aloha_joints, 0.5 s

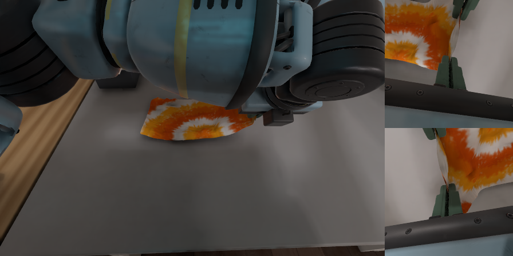R joints 135 23 -85 73 -80 104 -128, 593 -136 90, -11 1 -99, -1 100 1, 3. L joints 142 -8 -91 89 76 -91 97, 500 -134 90, 50 0 -86, 0 -100 0, 3. Torso joints 255. Base. Head 0 50. Camera 236 -1 351, 64 0 -77, 0 -100 0
[2.477, -0.142, -1.594, 1.560, 1.319, -1.580, 1.699, 0.03, 2.350, 0.400, -1.487, 1.282, -1.390, 1.808, -2.234, 0.03, 0.255, 0.000, 0.000, 0.000, 0.000, 0.872]

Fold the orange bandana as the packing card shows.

[2.536, -0.013, -1.557, 1.678, 1.354, -1.616, 1.643, 0.00, 2.429, 0.281, -1.505, 1.178, -1.345, 1.805, -2.178, 0.05, 0.257, 0.000, 0.000, 0.000, 0.000, 0.870]
